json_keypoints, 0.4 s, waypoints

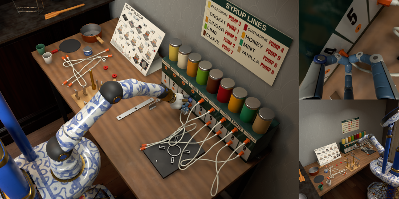R 751 -58 54, 61 -17 -77, -79 -12 -60, 3, tips 0 -9 129, 10 2 133, -9 3 133. Base. Camera -22 -772 1324, 38 53 -76, 81 -59 0
{"arm": {"points": [677.5, -36.9, 146.8, 759.8, -56.4, 60.9, 741.7, -59.2, 47.3], "thumb": [0.0, -8.7, 129.0], "index": [9.6, 2.2, 133.0], "middle": [-9.3, 2.8, 132.7]}, "base": [0.0, 0.0, 0.000]}

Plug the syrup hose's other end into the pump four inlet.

{"arm": {"points": [670.9, -35.9, 151.7, 760.7, -54.2, 71.4, 727.7, -59.4, 46.5], "thumb": [0.0, -18.6, 132.8], "index": [16.2, 9.5, 133.0], "middle": [-16.8, 10.1, 132.2]}, "base": [0.1, 0.0, 0.000]}
